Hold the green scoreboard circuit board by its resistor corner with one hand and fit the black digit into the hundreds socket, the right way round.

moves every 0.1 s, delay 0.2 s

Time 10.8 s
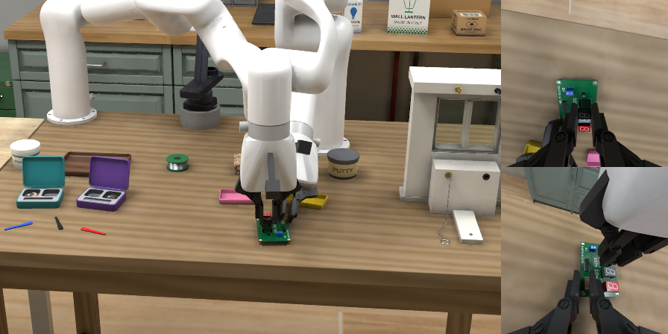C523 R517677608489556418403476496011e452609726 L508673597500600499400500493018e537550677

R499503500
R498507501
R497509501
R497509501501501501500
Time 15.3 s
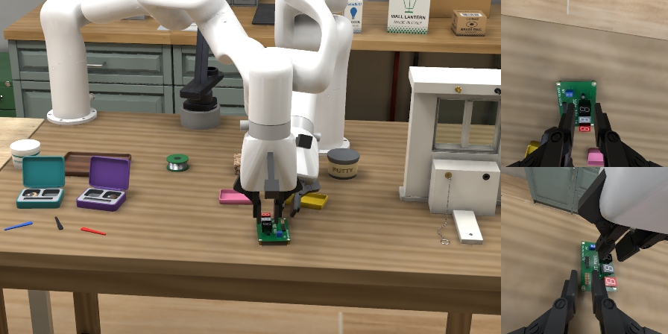C523 R518674611489556418403476496018e453606729 L508671597499600499400499496025e538549678

R503458517e498473519 L500454500
R501465512e497479513 L500462500
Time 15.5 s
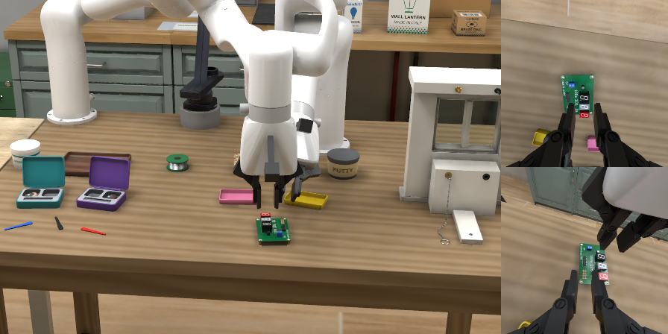C523 R518667615490555417403476496018e453599733 L508662596499600499400499496025e538547683

R500474506 L500476501
R500483503 L500485500
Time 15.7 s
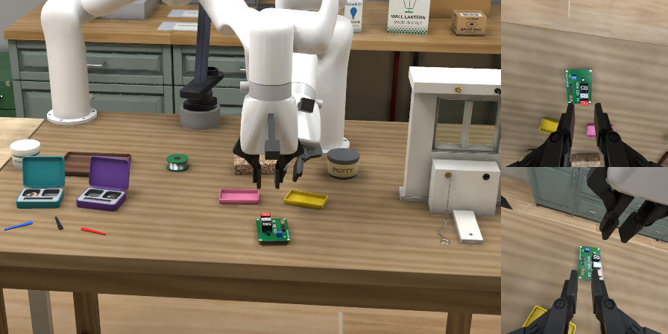C523 R519658619490555417403476496021e453593737 L508653596499600498400499496029e538545688

R500493500
hold
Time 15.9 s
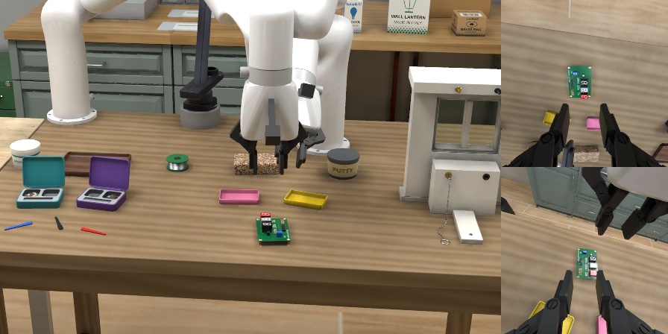C523 R519652620490555417403476496035e452590739 L508647596499600498400499496045e538545691

hold
hold
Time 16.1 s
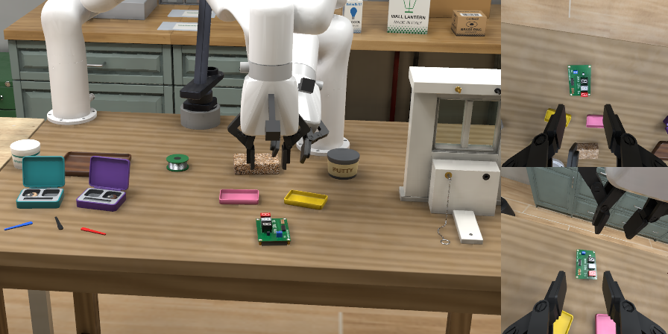C523 R519651620490555417403476496050e452589739 L508646597499600499400499496050e538545692

hold
hold
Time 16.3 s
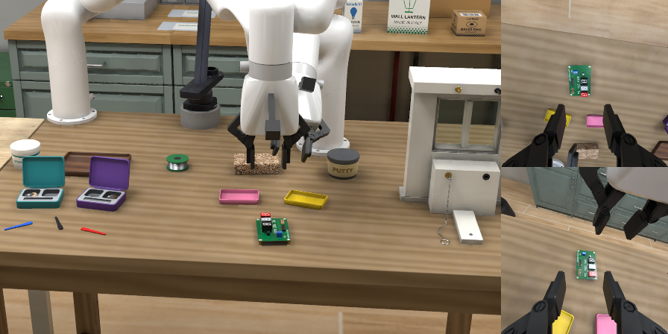C523 R519650620490555417403476496050e452589739 L508646597499600499400499496050e538545692

hold
hold
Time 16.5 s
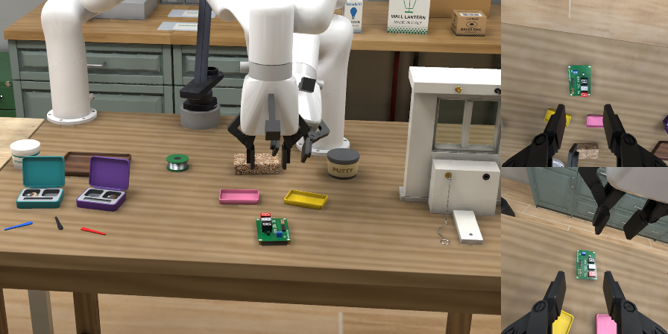C523 R519650620489555417403476496050e452589739 L508646597499600499400499496050e538545691

hold
hold
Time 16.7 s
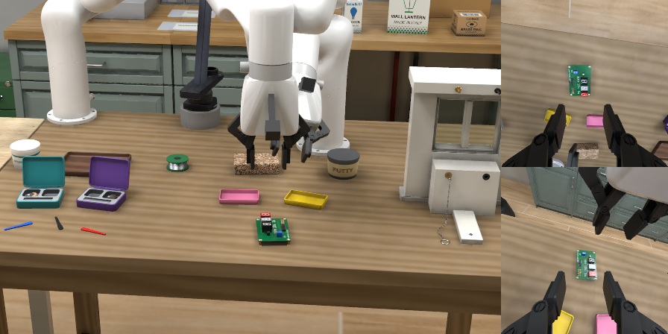C523 R519650620489555417403476496050e452589739 L508646597499600499400499496050e538545691

hold
hold
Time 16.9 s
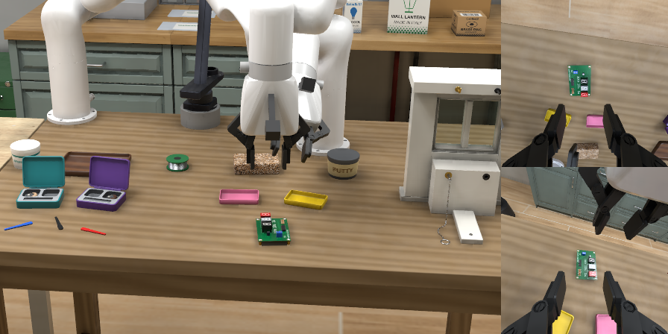C523 R519650620489555417403476496050e452589739 L508646597499600499400499496050e538545691

hold
hold
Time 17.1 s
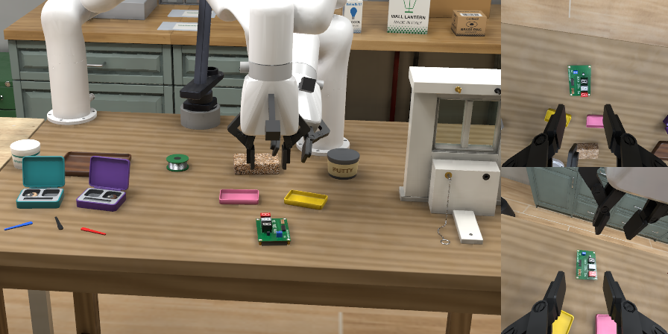C523 R519650620489555417403476496050e452589739 L508646597499600499400499496050e538545691

done
